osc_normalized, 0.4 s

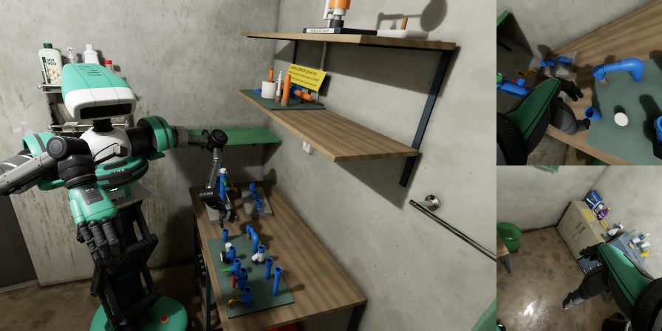R 536 -206 501, 0 0 -100, 100 0 0, 96, tips 15 -12 123, 21 106 124, 4 106 125, -13 107 122, -28 104 102. L 291 391 120, 0 1 -100, 9 -100 -1, 47, tips 15 -16 124, 24 -78 125, 6 -78 125, -10 -40 66, -21 -39 60. Base. Camera 1085 -368 939, -61 68 -42, 72 69 7

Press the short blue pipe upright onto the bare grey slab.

[0.000, 0.000, 0.000, 0.000, 0.000, 0.000, -1.00, 0.000, 0.000, 0.000, 0.000, 0.000, 0.000, 0.000, 0.000, 0.000, 0.000, 0.000, 0.000, 0.000, 0.000, 0.000, -0.009, -0.005, -0.007, 0.002, -0.003, 0.006, 0.01, 0.000, 0.000, 0.000, 0.000, 0.000, 0.000, 0.000, 0.000, 0.000, 0.000, 0.000, 0.000, 0.000, 0.000, 0.000, 0.000, 0.000, 0.000]
